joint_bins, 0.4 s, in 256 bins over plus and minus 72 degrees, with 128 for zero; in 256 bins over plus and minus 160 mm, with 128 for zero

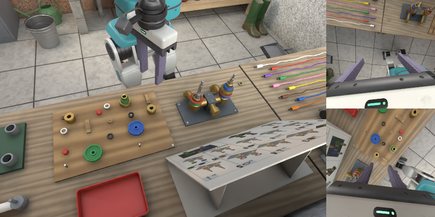R joints 116 51 -106 108 -74 89 -44, 431 -237 1010, 1 0 -100, -99 -15 -1, 56. L joints 144 50 -106 108 131 -104 59, 341 228 1179, 0 0 -100, 0 -100 0, 128. Torso joints 356. Base. Camera 771 -459 1429, -43 36 -83, 57 82 6

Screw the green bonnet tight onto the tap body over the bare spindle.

123 150 126 143 117 127 93 111 128 128 128 128 128 128 128 255 128 128 128 128
